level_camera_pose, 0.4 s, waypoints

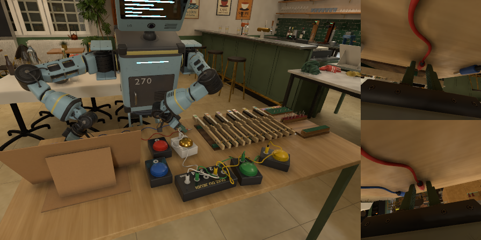R -570 587 787, -69 70 -17, 23 0 -97, 26. L 33 587 1002, 68 69 25, -33 -1 94, 26. Base. Camera 602, 1 47 89, 100 -2 0
R358647447431570483523500403026 L508647500568569525467499594026 B500500500

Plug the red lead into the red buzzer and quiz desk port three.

R358647447431570483524500403000 L508647500568570524467500594000
